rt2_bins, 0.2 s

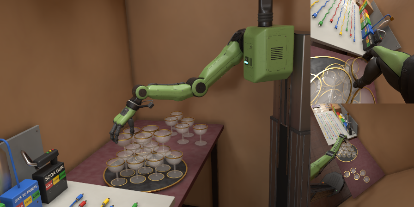R 731 -41 219, 9 -16 -98, 87 49 0, 76, tips 15 2 125, 24 93 126, 6 93 125, -10 42 56. Base. Camera 829 1385 774, -17 -95 -28, -98 20 -8

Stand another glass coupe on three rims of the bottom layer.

0 128 128 126 128 128 128 92 127 127 128 128 128 128 128 129 128 128 128 128 128 128 128
